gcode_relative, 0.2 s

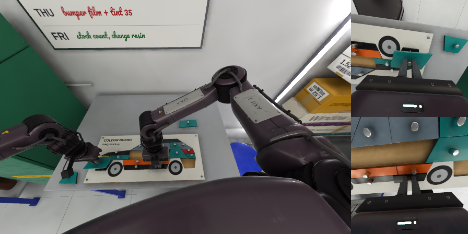R 316 15 29, -22 5 -97, -25 -97 0, 11. L 402 291 69, -1 0 -100, 22 98 0, 11. Base. Camera 128 -19 646, 58 -17 -79, -28 -96 0

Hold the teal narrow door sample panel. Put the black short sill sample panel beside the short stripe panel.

T1 G91 G1 X-0.3 Y0.1 Z-3.3 A-1.9 B-6.1 C0.0 S0.0
T2 G91 G1 X0.4 Y-0.5 Z0.0 A0.0 B0.0 C0.0 S0.0
